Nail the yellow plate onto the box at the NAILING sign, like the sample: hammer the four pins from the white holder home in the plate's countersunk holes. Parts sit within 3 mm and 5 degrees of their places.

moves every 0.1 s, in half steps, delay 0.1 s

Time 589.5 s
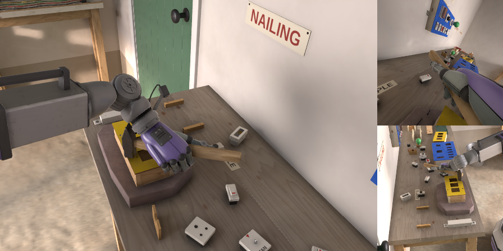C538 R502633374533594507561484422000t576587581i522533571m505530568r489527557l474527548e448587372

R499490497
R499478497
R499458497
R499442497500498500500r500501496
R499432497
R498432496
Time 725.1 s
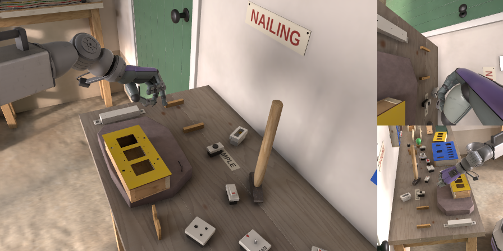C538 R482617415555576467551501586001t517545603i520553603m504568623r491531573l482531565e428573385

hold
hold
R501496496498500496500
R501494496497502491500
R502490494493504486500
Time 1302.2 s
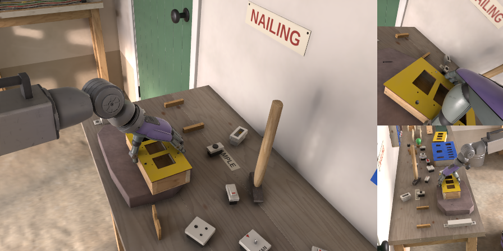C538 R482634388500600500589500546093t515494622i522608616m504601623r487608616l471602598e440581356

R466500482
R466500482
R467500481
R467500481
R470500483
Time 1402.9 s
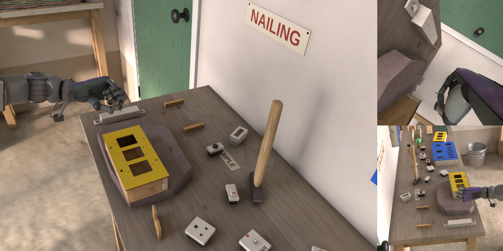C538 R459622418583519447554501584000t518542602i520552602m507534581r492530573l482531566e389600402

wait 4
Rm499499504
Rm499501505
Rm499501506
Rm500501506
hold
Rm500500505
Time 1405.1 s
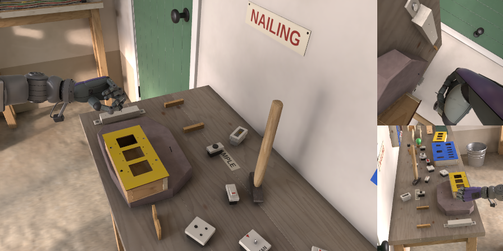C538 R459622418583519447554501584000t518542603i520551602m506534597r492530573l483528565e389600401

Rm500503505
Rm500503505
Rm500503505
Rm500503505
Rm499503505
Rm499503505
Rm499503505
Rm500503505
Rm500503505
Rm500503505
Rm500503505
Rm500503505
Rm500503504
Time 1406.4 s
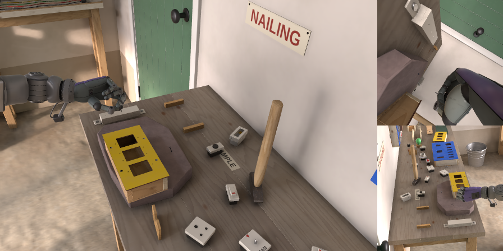C538 R459622418583519447554501584000t518542603i520551602m505538607r492530573l483528565e389600401

Rm500503504
Rm500505505
hold
Rm500501501
hold
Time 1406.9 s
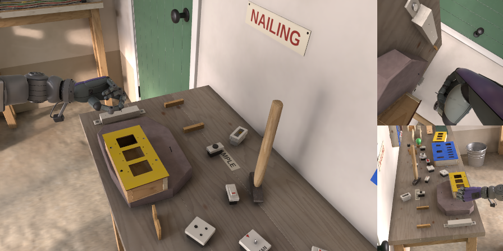C538 R459622418583519447554501584000t518542603i520551602m505543613r492530573l483528565e389600401

Rm500498498
Rm500499498
hold
Rm500501500
hold
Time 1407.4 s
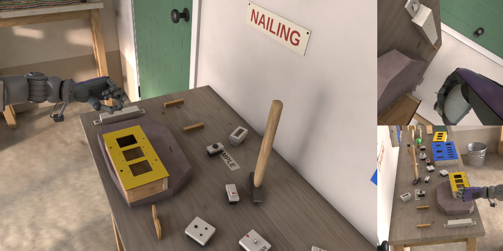C538 R459622418583519447554501584000t518542603i520551602m505541611r492530573l483528565e389600401

hold
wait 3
Rm500499499
Rm500498499
Rm500497498
hold
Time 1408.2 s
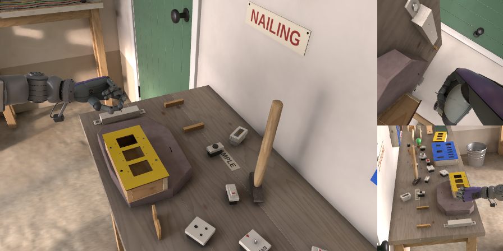C538 R459622418583519447554501584000t518542603i520551602m505541611r492530573l483528565e389600401

hold
Rm501500500
hold
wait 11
Rm499502503
Rm499504504
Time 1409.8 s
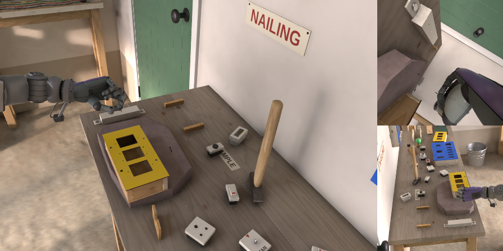C538 R459622418583519447554501584000t518542603i520551602m506539610r492530573l483528565e389600401

Rm498504505
Rm499504503
Rm500501501
Rm501498498
hold
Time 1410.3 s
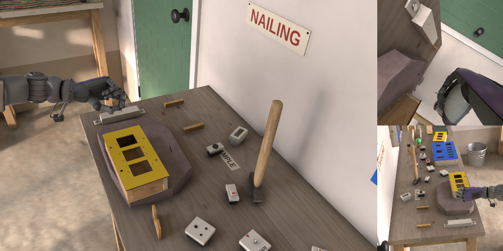C538 R459622418583519447554501584000t518542603i520551602m504544615r492530573l483528565e389600401

hold
hold
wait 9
Rm500500499
hold
hold
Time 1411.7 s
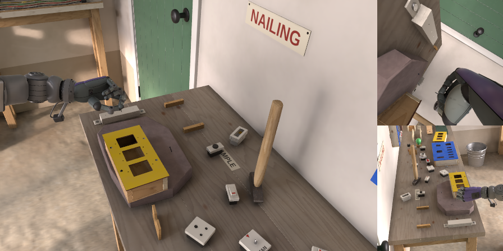C538 R459622418583519447554501584000t518542602i520551602m505542613r492530573l483528565e389600401

Rm500501499
hold
hold
hold
hold
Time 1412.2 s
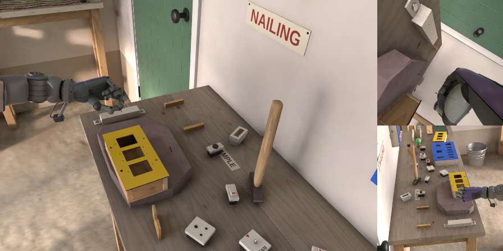C538 R459622418583519447554501584000t518542602i520551602m505543612r492530573l483528565e389600401

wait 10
Rm500492493
Rm500490491
Rm500491491
Rm500495494
Rm500501501
Rm500503503
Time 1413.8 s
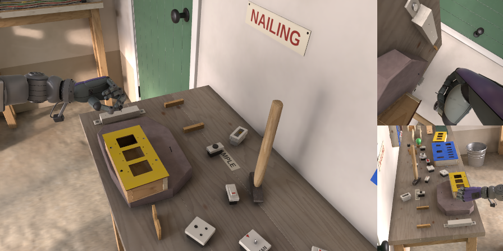C538 R459622418583519447554501584000t518542602i520551602m505535604r492530573l483528565e389600401

hold
Rm500502502
hold
hold
Rm500504504
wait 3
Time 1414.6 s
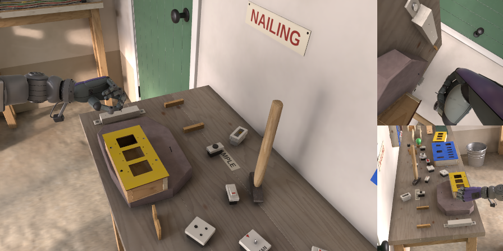C538 R459622418583519447554501584000t518542602i520551602m505539609r492530573l483528565e389600401

Rm500503503
Rm500504504
hold
hold
hold
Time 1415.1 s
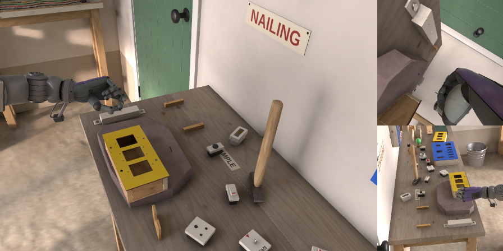C538 R459622418583519447554501584000t518542602i520551602m505541612r492530573l483528565e389600401

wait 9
R499490497501500498500
R501482496502500494500
R511478483502500494500
R521480468502500494500
R531486449501500496500
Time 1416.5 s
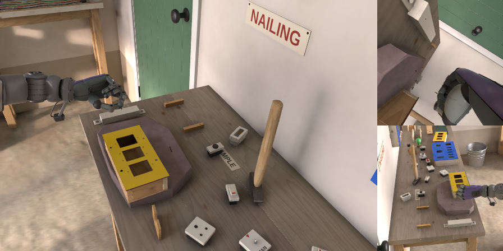C538 R460619417583517447554499584000t518542602i520551602m505541612r492530573l483528565e389599401

R537492440
R540498435
R541498434
R541498434
R541498434
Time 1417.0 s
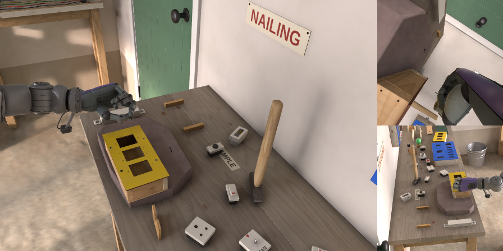C538 R469618402584515447554498584000t518542602i520551602m505541612r492530573l483528565e396599389

R540498435
R540498435
R540498435
R540500435
R539500437
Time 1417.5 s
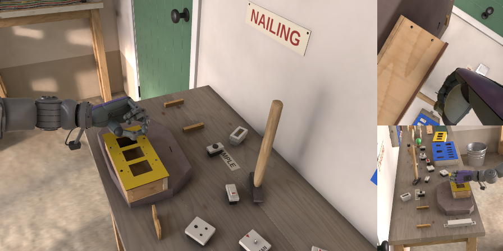C538 R480618386584515447554498584000t518542602i520551602m505541612r492530573l483528565e404598375

R536502442
R525512459
R513522477
R504524491
R501520496
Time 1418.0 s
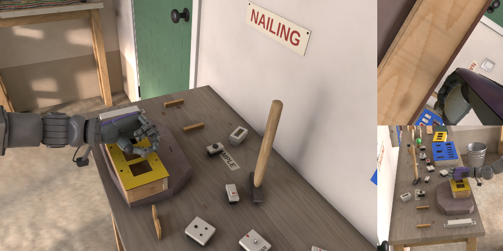C538 R486621376584515447554498584000t518542602i520551602m505541612r492530573l483528565e410600366

R499512497
hold
hold
hold
hold
hold
hold
hold
R498498499
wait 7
R498500499
hold
R501500498
R501500498
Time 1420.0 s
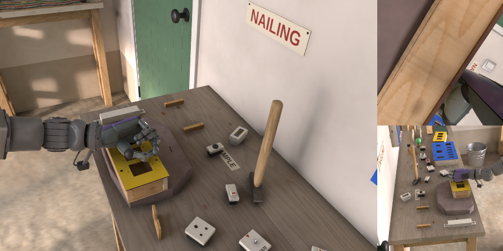C538 R486623376584515447554498584000t518542602i520551602m505541612r492530573l483528565e410603366

hold
hold
R499500497
R499506497e501506498
R499510497e500510500
R498508499e499510502
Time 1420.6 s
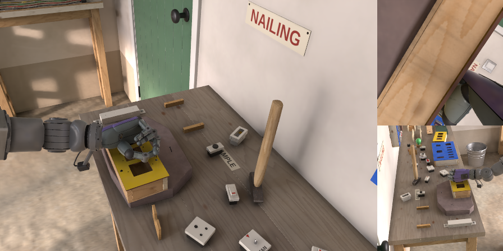C538 R486624376584515447554498584000t518542602i520551602m505541612r492530573l483528565e410604366

Re497506501
hold
hold
hold
R501498498
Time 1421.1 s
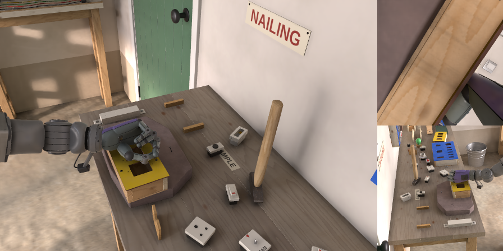C538 R486625376584515447554498584000t518542602i520551602m505541612r492530573l483528565e410605366

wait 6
R499500497
R499502497
hold
R501500498
hold
hold
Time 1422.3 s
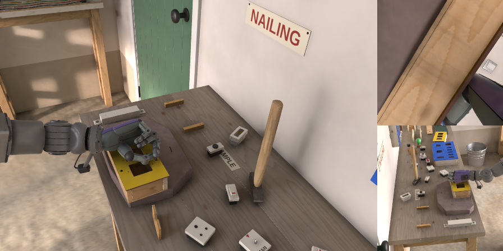C538 R486625376584515447554498584000t518542602i520551602m505541612r492530573l483528565e410605366

hold
hold
R499502497
hold
Rm500500499
R500502500m500500498
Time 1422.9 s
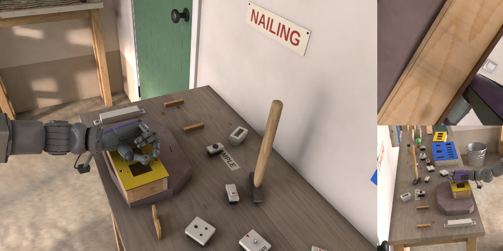C538 R486626376584515447554498584000t518542602i520552602m505541612r492530573l483528565e410605366

Rm500501498
Rm500502499
R501502498m500504501
Rm500506504
hold
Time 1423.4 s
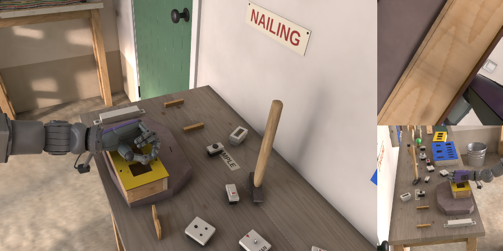C538 R486626376584515447554498584000t517542602i520552602m505540608r492530573l483528565e410605366

R501504498
Rm500497500
Rm500494499
Rm500494499
Rm500493497
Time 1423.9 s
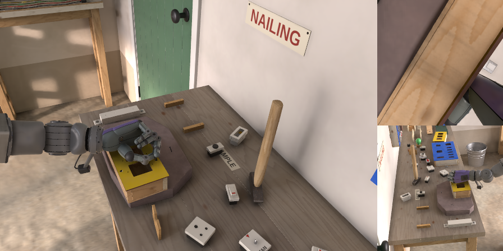C538 R486626376584515447554498584000t517542602i520551602m505542612r492530573l483528565e410605366

hold
Rm500497496
hold
R501504498
R501506498e499508502
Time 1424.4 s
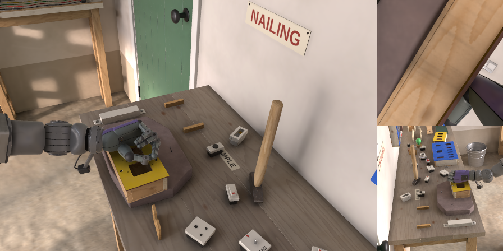C538 R486626376584515447554498584000t517542602i520551602m505537609r492530573l483528565e410605366

hold
hold
Rm500509507
Rm500508506
hold
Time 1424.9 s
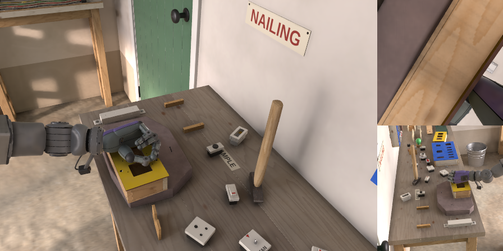C538 R486627376583516447554498584000t517542603i520552603m505536608r492530573l483528565e410606366

Rm500508505
Rm500502501
Rm500500499
Rm500498499
hold
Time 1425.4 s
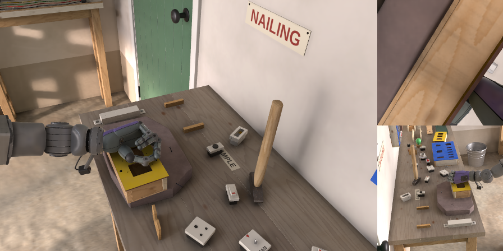C538 R486627376584515447554498584000t517541603i520552602m505542612r492530573l483528565e410606366

hold
Rm500499499
hold
R498500499
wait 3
R501486498t500498501i499506502m501495475r499501503l500503503
R501472498t500495501i498509502
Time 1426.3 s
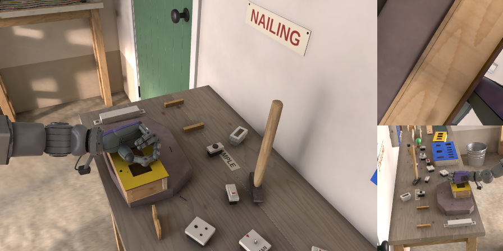C538 R486627376584515447554498584000t517541603i520552602m505541611r492530573l483528565e410607366

R498452499502500501500i499508502m501497480l500502503
R498442499502502504500t500496501r500501502
R501446506511504512500r500500502l500501502
R502460511520506520500
R502472516526508526500
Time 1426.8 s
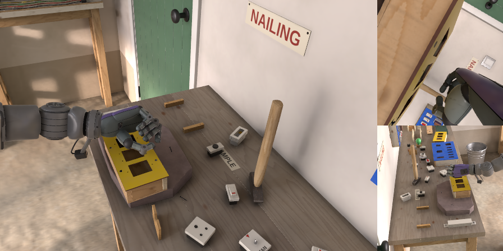C538 R486616376581523447555497583000t518536604i519560604m506536587r491531578l482531569e410596366

R501478517526508529500l500501501
R503482517526508529500
R503482517527508528500
R503484514527508528500
R502484516529508529500
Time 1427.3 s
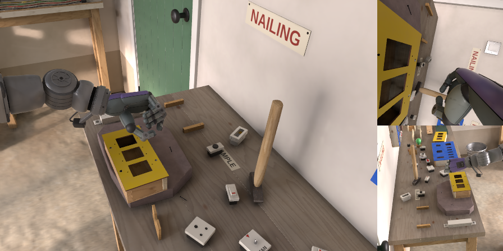C538 R487612381569552450562493578000t518536604i519560604m506536587r491531578l482532570e415582370

R503484514526508529500
R505482515526508529500
R506484513526508529500
R507486512528508530500
R509488511526508529500
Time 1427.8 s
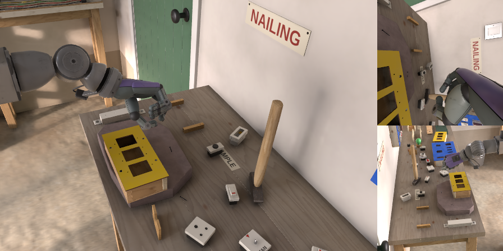C538 R487609385550577460569492572000t518536604i519560604m506536587r491531578l482532570e422571370

R512490510527508528500
R516492508527508528500
R519494508527508528500
R522494507526508529500
R522496507526510529500
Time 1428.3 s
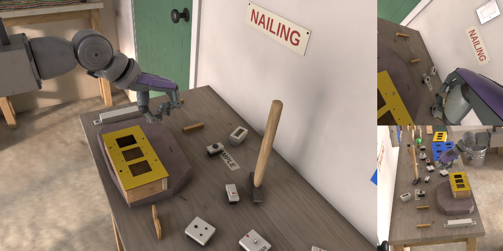C538 R490608389526594478576494565000t518536604i519560604m506536587r491531578l482532570e434563368

R522498507526510529500
R520496506527508528500
R517496504523506523500
R513496502517504518500
hold
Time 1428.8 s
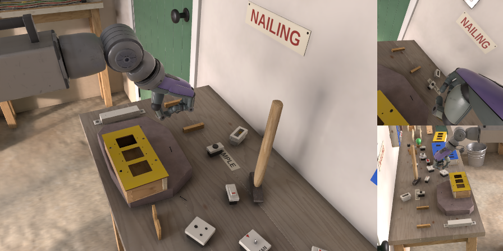C538 R494608391503600497581499559000t518536604i519560604m506536587r491531578l482532570e448559364

R501498498505502503500
hold
R499498497500500500500
hold
hold
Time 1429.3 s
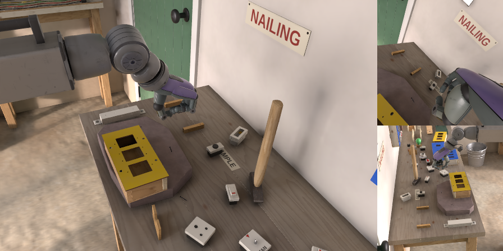C538 R495608392500600500581500558000t518536604i519560604m506536587r491531578l482532570e451559363

hold
R495500504500508500500
R492500509500518500500
R486500515500530500500
R483498518501536498500
R483498522501538498500
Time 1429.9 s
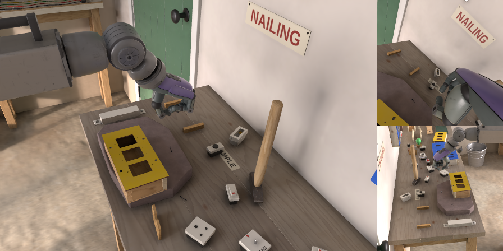C538 R493608393500600500587500549000t518536604i519560604m506536587r491531578l482532570e448559367

R483498522500540500500
R483500522500540500500
R483500522500540500500
R482500520500540500500
R484498521500540500500
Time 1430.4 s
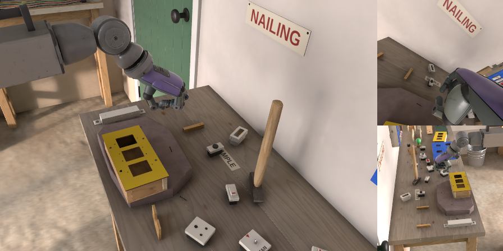C538 R489609399500600500599500517000t518536604i519560604m506536587r491531578l482532570e441560378

R483500522500540500500
R483500522500540500500
R481500521500540500500
R482500520500540500500
R482500520499540502500
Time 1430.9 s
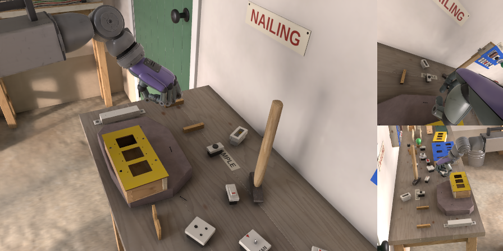C538 R485609405500600501598500483000t518536604i519560604m506536587r491531578l482532570e437560391

R482502520499540502500
R482502520502540501500
R483504518502540501500
R482506517502540501500
R480508516503538502500
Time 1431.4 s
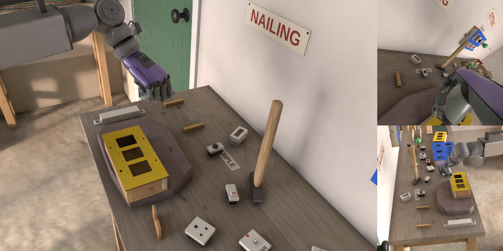C538 R481610410500600501586501450000t518536604i519560604m506536587r491531578l482532570e436561404

R480508513503538502500
R480510513502538504500
R480512513504540505500
R481512514505540503500
R480510513505540503500
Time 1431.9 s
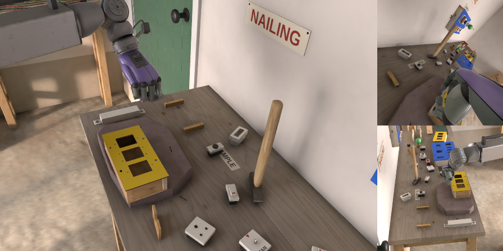C538 R476613415499600504565504424000t518536604i519560604m506536587r491531578l482532570e437562414

R480510513505538503500
R480510513505538503500
R480510513505540503500
R481510511503540502500
R481510511503538502500
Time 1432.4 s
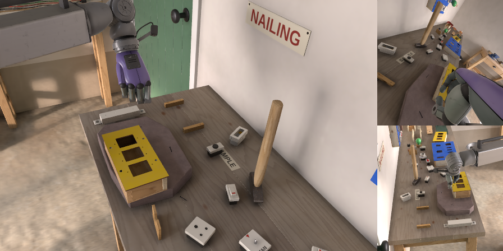C538 R471616419499600509535508407000t518536604i519560604m506536587r491531578l482532570e440564421

R480510513505538503500
R480512513505540503500
R481520511505540503500
R482530510505536503500
R486540507503524502500
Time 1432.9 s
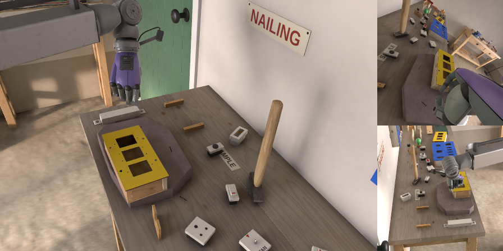C538 R467620422501599512502512401000t518536604i519560604m506536587r491531578l482532570e444566426

R492544502502512501500
R496546499502504501500
R499548497
R499546497
R499544497
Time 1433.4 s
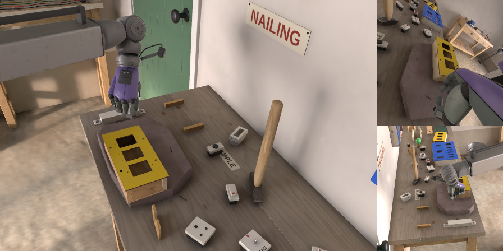C538 R465631424501599514490514401000t518536604i519560604m506536587r491531578l482532570e445576427

R499538497
R499528497
R499516497
hold
R499498497
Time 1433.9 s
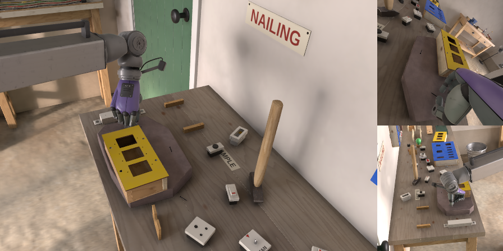C538 R465640424501599514490514401000t518536604i519560604m506536587r491531578l482532570e445584427

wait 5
R499502497
R498506499
R498508499
R498508499
hold
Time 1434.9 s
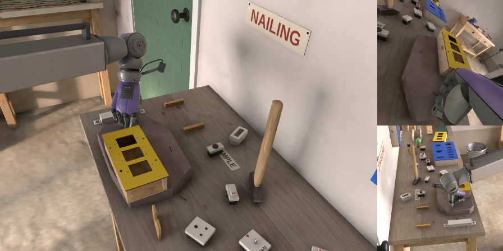C538 R465642424501599514490514401000t518536604i519560604m506536587r491531578l482532570e445585427

hold
hold
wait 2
R499502497
R499504497
R498506499
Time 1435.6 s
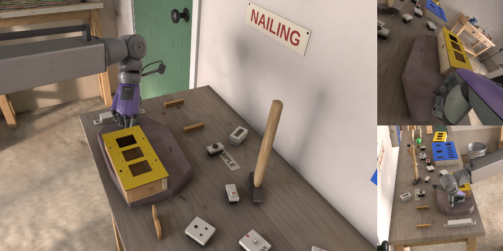C538 R465643424501599514490514401000t518536604i519560604m506536587r491531578l482532570e445586427

R500506500
R500506500
Ri499501502
hold
Ri499502503
hold
R500504500
Ri499503504
R500502500
Ri499504504
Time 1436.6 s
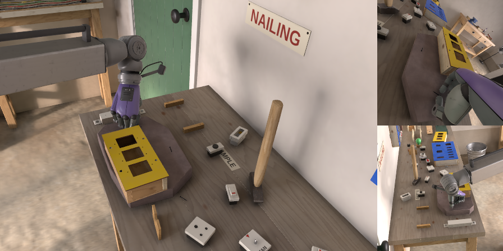C538 R465643424502599514490514401000t518536604i519559603m506536587r491531578l482532570e445587427

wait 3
R498502499i499504503
hold
hold
Rt500502500i500500502
Rt500502499i500498500m500500499r500500499
Rt500505498i501496498m500499497r500499497l501500498
Rt500507496i501493496m500498496r500499496l502499496
Rt500500501i500501500m500500501r500501500l500500501
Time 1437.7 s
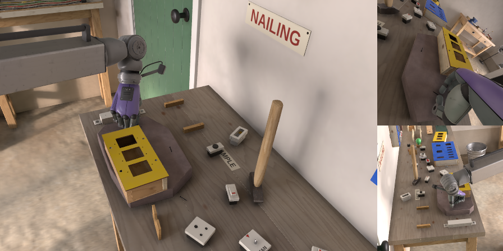C538 R465643424501599514490514401000t518538603i519557604m506536586r491531578l482532570e445586427

Rr500501502
R499498497t500497502l500501502
R499500497l500501502
R499502497i499502502
hold
Ri499503502
Ri499504503
hold
